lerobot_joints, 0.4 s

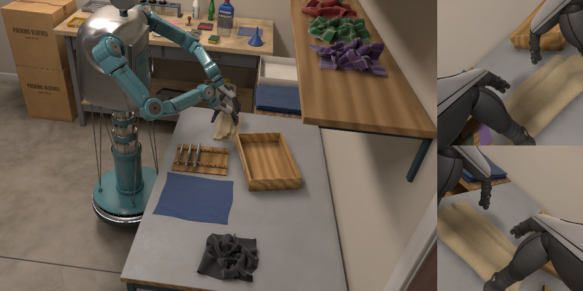R joints 43 14 -51 82 19 -65 43, 555 -49 868, -2 14 -99, 99 14 0, 96, tips 18 -12 123, 21 106 124, 4 107 125. L joints 62 26 -81 84 33 -54 65, 555 72 868, -2 -14 -99, -99 13 0, 96, tips 15 12 123, 21 -106 124, 4 -106 125. Torso joints 365. Base. Camera 683 -1730 1960, -7 80 -59, 99 13 6
{"right_j1.pos": 43.3, "right_j2.pos": 14.1, "right_j3.pos": -50.6, "right_j4.pos": 82.1, "right_j5.pos": 19.3, "right_j6.pos": -64.6, "right_j7.pos": 43.0, "right_grip.pos": 100, "right_thumb_x.pos": 17.7, "right_thumb_y.pos": -11.7, "right_thumb_z.pos": 123.2, "right_index_x.pos": 21.3, "right_index_y.pos": 105.5, "right_index_z.pos": 124.3, "right_middle_x.pos": 4.3, "right_middle_y.pos": 106.9, "right_middle_z.pos": 125.5, "left_j1.pos": 62.4, "left_j2.pos": 25.9, "left_j3.pos": -81.3, "left_j4.pos": 84.1, "left_j5.pos": 32.8, "left_j6.pos": -54.2, "left_j7.pos": 64.6, "left_grip.pos": 100, "left_thumb_x.pos": 15.1, "left_thumb_y.pos": 12.3, "left_thumb_z.pos": 123.0, "left_index_x.pos": 21.3, "left_index_y.pos": -105.8, "left_index_z.pos": 124.2, "left_middle_x.pos": 4.4, "left_middle_y.pos": -106.3, "left_middle_z.pos": 125.3, "t1.pos": 364.7, "forward.pos": 0.0, "left.pos": 0.0, "turn_left.pos": 0.0}

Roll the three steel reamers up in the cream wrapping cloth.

{"right_j1.pos": 41.7, "right_j2.pos": 14.0, "right_j3.pos": -51.0, "right_j4.pos": 81.2, "right_j5.pos": 18.1, "right_j6.pos": -62.6, "right_j7.pos": 43.4, "right_grip.pos": 100, "right_thumb_x.pos": 14.9, "right_thumb_y.pos": -12.4, "right_thumb_z.pos": 123.0, "right_index_x.pos": 21.5, "right_index_y.pos": 105.4, "right_index_z.pos": 124.5, "right_middle_x.pos": 4.2, "right_middle_y.pos": 107.2, "right_middle_z.pos": 125.7, "left_j1.pos": 60.6, "left_j2.pos": 25.5, "left_j3.pos": -81.6, "left_j4.pos": 82.9, "left_j5.pos": 30.8, "left_j6.pos": -52.7, "left_j7.pos": 65.3, "left_grip.pos": 100, "left_thumb_x.pos": 15.7, "left_thumb_y.pos": 12.4, "left_thumb_z.pos": 123.4, "left_index_x.pos": 20.8, "left_index_y.pos": -106.4, "left_index_z.pos": 123.9, "left_middle_x.pos": 4.3, "left_middle_y.pos": -106.0, "left_middle_z.pos": 125.3, "t1.pos": 364.7, "forward.pos": 0.0, "left.pos": -0.2, "turn_left.pos": 0.0}
